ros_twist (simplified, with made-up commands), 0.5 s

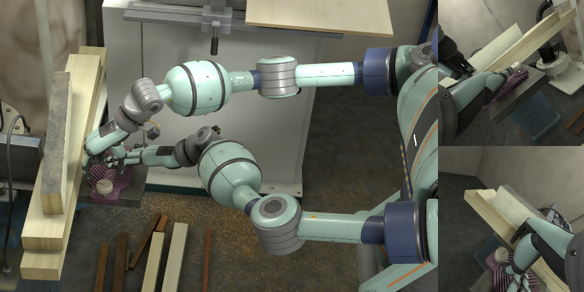R 758 -97 931, 0 0 -100, 95 32 0, 33, tips 15 14 124, 15 79 125, 6 44 75, -10 40 66. L 663 -163 861, 24 -3 -97, -96 15 -24, 28, tips 55 -104 75, 26 -140 101, 5 -154 102, -17 -145 97. Camera 478 1079 2108, 1 -74 -67, -100 -7 6

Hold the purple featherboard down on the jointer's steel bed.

right_twist: {linear: {x: -0.005, y: 0.002, z: -0.050}, angular: {x: 0.00, y: 0.00, z: 0.00}}
right_gripper: {position: 0.033}
right_thumb: {thumb_x: 0.000, thumb_y: 0.000, thumb_z: 0.000}
right_index: {index_x: 0.000, index_y: 0.000, index_z: 0.000}
right_middle: {middle_x: 0.000, middle_y: 0.000, middle_z: 0.000}
right_ring: {ring_x: 0.000, ring_y: 0.000, ring_z: 0.000}
left_twist: {linear: {x: -0.003, y: 0.008, z: -0.067}, angular: {x: 0.00, y: 0.00, z: -0.02}}
left_gripper: {position: 0.028}
left_thumb: {thumb_x: 0.000, thumb_y: 0.000, thumb_z: 0.000}
left_index: {index_x: 0.000, index_y: 0.000, index_z: 0.000}
left_middle: {middle_x: 0.000, middle_y: 0.000, middle_z: 0.000}
left_ring: {ring_x: 0.000, ring_y: 0.000, ring_z: 0.000}
